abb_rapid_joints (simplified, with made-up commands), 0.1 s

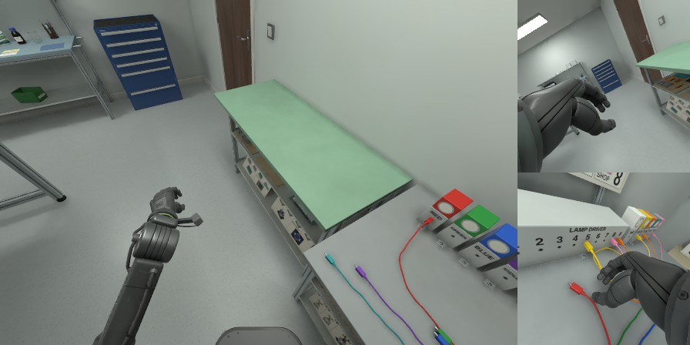R joints -44 16 64 108 13 -72 81, 65 -665 927, 23 -13 -96, -50 -87 0, 22, tips 13 22 105, 20 56 106, 5 57 105, -8 34 55, -18 32 50. L joints -12 17 -10 134 -23 -64 55, 462 234 1017, 52 -3 -85, -76 -48 -45, 21, tips 13 -22 105, 20 -57 105, 6 -56 105, -8 -34 55, -18 -33 50. Torso joints 844. Base. Head 0 48. Camera 129 -2 1513, 67 0 -74, 0 -100 0
T_ROB_R: MoveAbsJ [-43.8,16.3,63.7,107.8,13.0,-71.8,81.4], v10, fine, tool0;
T_ROB_R: g_MoveTo 21.7;
T_ROB_R: Set_thumb [12.6,22.1,104.6];
T_ROB_R: Set_index [19.7,56.2,105.7];
T_ROB_R: Set_middle [5.3,56.6,105.0];
T_ROB_R: Set_ring [-8.3,33.9,55.2];
T_ROB_R: Set_little [-18.1,32.5,50.2];
T_ROB_L: MoveAbsJ [-12.0,16.8,-9.7,133.9,-22.6,-63.8,54.7], v10, fine, tool0;
T_ROB_L: g_MoveTo 21.2;
T_ROB_L: Set_thumb [12.5,-22.3,104.6];
T_ROB_L: Set_index [19.7,-56.5,105.0];
T_ROB_L: Set_middle [5.6,-55.8,105.4];
T_ROB_L: Set_ring [-8.1,-34.0,55.2];
T_ROB_L: Set_little [-17.9,-33.1,50.0];
Set_torso [843.8];
Set_base [0.0,0.0,0.0];
Set_head [0.0,48.0];

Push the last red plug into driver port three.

T_ROB_R: MoveAbsJ [-42.7,16.2,62.8,104.4,11.4,-69.9,81.9], v150, fine, tool0;
T_ROB_R: g_MoveTo 21.9;
T_ROB_R: Set_ring [-8.3,33.9,54.5];
T_ROB_R: Set_little [-18.0,32.4,50.2];
T_ROB_L: MoveAbsJ [-12.0,16.8,-9.7,133.9,-22.6,-63.9,54.6], v10, fine, tool0;
T_ROB_L: g_MoveTo 21.1;
T_ROB_L: Set_thumb [12.4,-22.2,104.5];
T_ROB_L: Set_index [19.9,-56.6,105.0];
T_ROB_L: Set_middle [5.4,-55.6,105.1];
T_ROB_L: Set_ring [-8.2,-34.1,55.0];
T_ROB_L: Set_little [-17.8,-33.1,50.1];
Set_base [0.0,0.2,0.0];
